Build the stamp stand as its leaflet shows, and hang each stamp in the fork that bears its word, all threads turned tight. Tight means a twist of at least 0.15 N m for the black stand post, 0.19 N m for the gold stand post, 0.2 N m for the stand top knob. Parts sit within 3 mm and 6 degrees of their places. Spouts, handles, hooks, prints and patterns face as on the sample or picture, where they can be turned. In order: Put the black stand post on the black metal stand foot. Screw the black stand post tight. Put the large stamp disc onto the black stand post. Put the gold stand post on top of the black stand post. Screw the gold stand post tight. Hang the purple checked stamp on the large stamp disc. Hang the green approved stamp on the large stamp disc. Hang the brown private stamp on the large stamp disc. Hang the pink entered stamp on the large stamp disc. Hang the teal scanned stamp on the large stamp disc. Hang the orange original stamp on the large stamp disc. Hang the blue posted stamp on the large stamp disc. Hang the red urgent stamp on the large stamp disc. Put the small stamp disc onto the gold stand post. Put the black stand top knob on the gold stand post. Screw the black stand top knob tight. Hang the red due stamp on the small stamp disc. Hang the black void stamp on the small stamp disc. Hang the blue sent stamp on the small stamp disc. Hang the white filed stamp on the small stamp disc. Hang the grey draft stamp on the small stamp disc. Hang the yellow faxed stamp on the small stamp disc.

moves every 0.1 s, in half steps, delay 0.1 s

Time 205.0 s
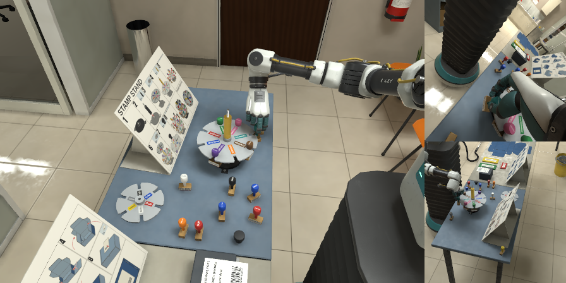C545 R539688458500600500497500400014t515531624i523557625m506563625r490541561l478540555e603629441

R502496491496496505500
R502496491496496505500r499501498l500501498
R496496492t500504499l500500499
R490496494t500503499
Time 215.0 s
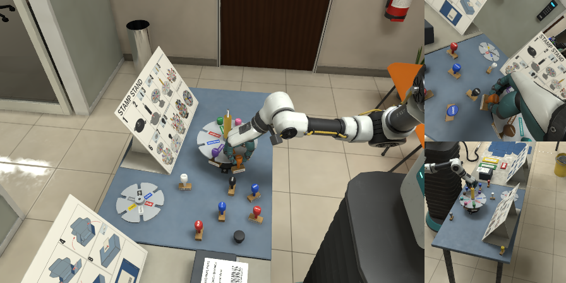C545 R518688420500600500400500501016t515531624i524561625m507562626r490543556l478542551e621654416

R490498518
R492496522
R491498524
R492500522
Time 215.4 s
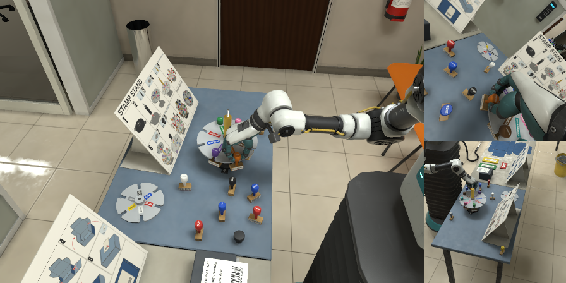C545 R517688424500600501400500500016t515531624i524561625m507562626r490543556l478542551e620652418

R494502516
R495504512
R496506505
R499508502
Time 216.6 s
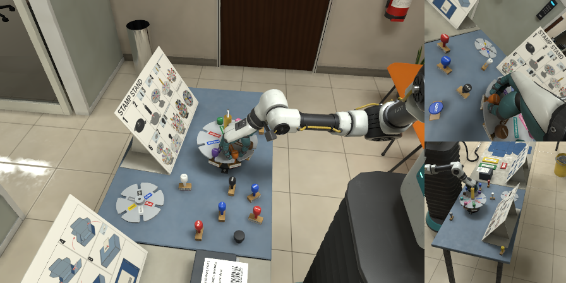C545 R516691428500600501400500500022t515528624i524564625m506566626r490543556l478542551e619652420

Rt501495500i499502500r500498507l501498505
Rl500500503
Rr500500503l500500503
Rm500499499r500500503l501499504
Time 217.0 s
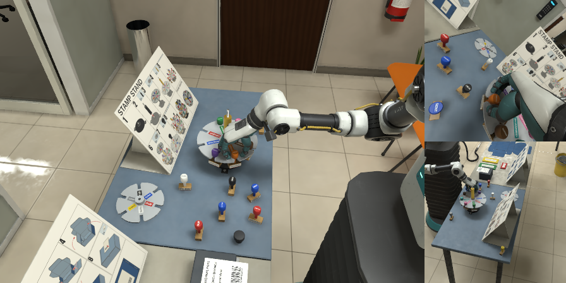C545 R516691428500600501400500500032t515522624i524569625m507569626r490540563l478540556e619652420

Rt500507499i500497499m500496498r500500502l501499502
Rt501516497i499493498m499492497r500500498l501500499
Rt502523494i499489497m499490497
R498486499t501515495i499493498m500494498r500500498
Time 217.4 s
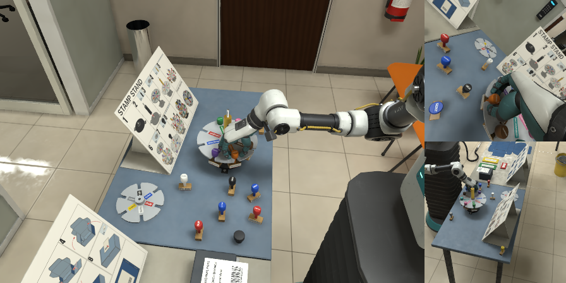C545 R516691428500600501400500500021t516529623i523565624m506565624r490540565l479539558e619652420

R497466497498500499500t500504499i500501500m500501500r500500501l500500501
R494450482498492499500t499493501i500506501m500506501r500500502l500500502
R486444457498480499500t499490502i501507501m500507502r500500502
R478454427498466499500t499489502i501506501m501506502r500500502l500500502
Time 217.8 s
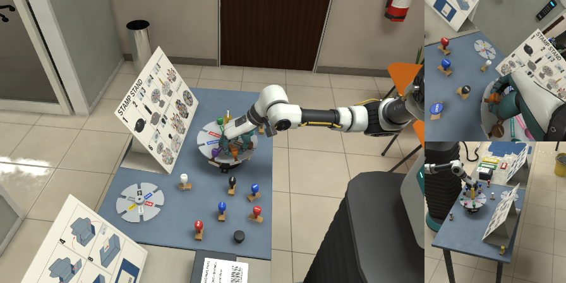C545 R515686428500600501400500498020t516531623i523566624m506566624r490540564l479540558e618649423

R471470400500452500500t500495501
R467494384500444500500m500501500
R468516379500444500500
R470536389500448500500
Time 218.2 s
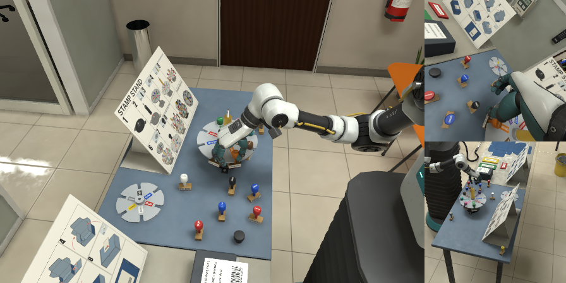C545 R510681410500600501405500469035t515522624i524572625m507572626r490540566l479540560e607658411

R474550403500452500500
R482556428500462500500
R490554453500476500500
R495544475500488500500
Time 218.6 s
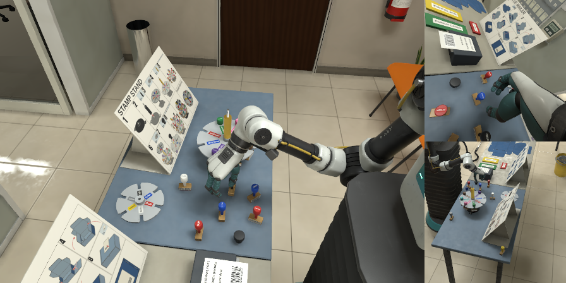C545 R505690391500600500420500440035t515522624i524572625m506572625r490540566l479540560e596665389

R497530487
R500516494500498500500
hold
hold
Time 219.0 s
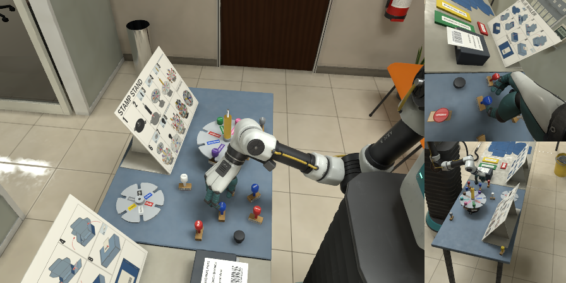C545 R504697388500600500423500436035t515522624i524572625m506572625r490540566l479540560e595666384

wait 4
R501498498
hold
hold
hold
R501506498
R501518498
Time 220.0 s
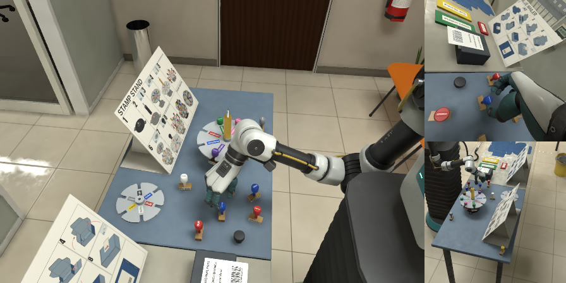C545 R505697388500600500423500436035t515522624i524572625m506572625r490540566l479540560e595666384

R501526498
R500526497t500506500i500494500m500494500
R500520497t500503500i500498500m500498500
R500514497t501514497i499494499m500493498r500500498l500500498
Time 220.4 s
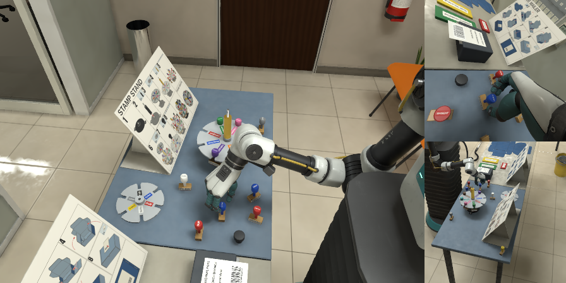C545 R505703388500600500423500436029t515525624i524569625m506569625r490540566l479540560e596666384

R500508497t500504500i500495500m500495500r499500500l500499500
R500504497i500496500r500500501
Ri500501500m500501500r500500501
Rt501512496i499495498m500495497r500500499l501501499
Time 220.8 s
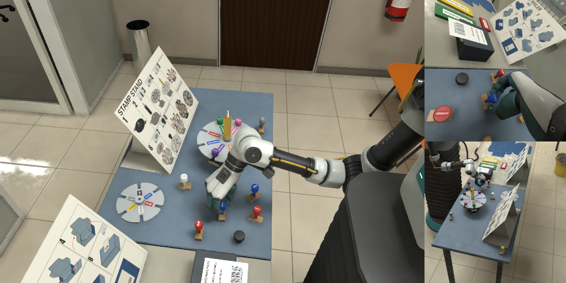C545 R505704388500600500423500436020t515529624i524565625m506564625r490540566l478539560e596667383

R501498498t503527490i498487496m499487495r500500497l501500497
Rt503532486i498483494m499484493l501500497
Rt503529487r500500497l501500497
R498486499t503529487r500500497
